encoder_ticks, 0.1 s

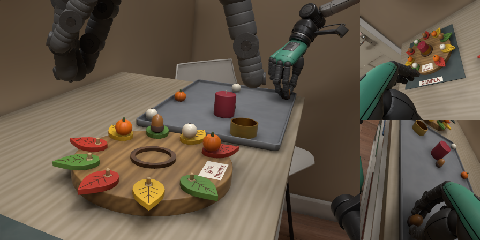R joints 77 133 -103 108 140 -57 -98, 177 -529 29, -1 0 -100, 70 72 0, 16, tips 15 29 125, 24 60 126, 7 60 126, -10 40 66, -22 39 60. L joints 58 78 -29 132 71 -87 47, 440 269 232, 0 0 -100, -100 0 0, 96, tips 15 12 123, 21 -106 124, 4 -106 125, -13 -107 122, -28 -104 102. Torso joints 235. Base. Camera 416 530 282, 4 -95 -32, -100 -7 6
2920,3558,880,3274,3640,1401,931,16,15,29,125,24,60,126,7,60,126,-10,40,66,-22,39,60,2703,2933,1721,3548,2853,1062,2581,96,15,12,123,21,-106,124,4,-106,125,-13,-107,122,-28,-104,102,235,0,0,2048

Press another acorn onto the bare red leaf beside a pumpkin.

2920,3557,879,3274,3640,1402,931,0,16,42,121,23,55,124,6,56,123,-10,40,63,-21,39,57,2703,2933,1721,3548,2853,1062,2581,96,15,12,123,21,-106,124,4,-106,125,-13,-107,122,-28,-104,102,235,0,0,2048
